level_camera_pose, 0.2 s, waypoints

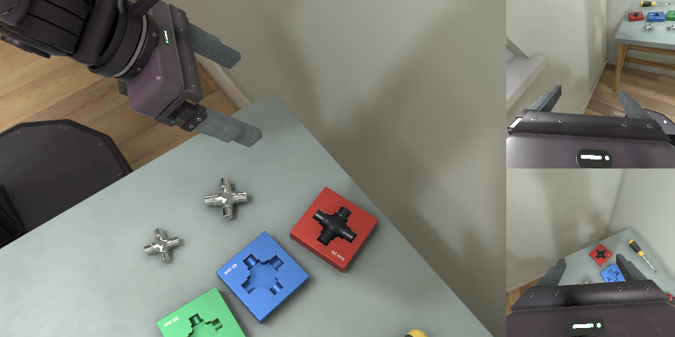R -31 459 346, 69 72 11, 21 -6 -98, 96. L -316 555 906, 73 59 -34, -55 22 -80, 110. Camera 742, -3 87 49, 100 3 0
R492615336569572511521494402096 L421639477573559466445522420110

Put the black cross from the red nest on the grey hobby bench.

R501620334569572500505495400092
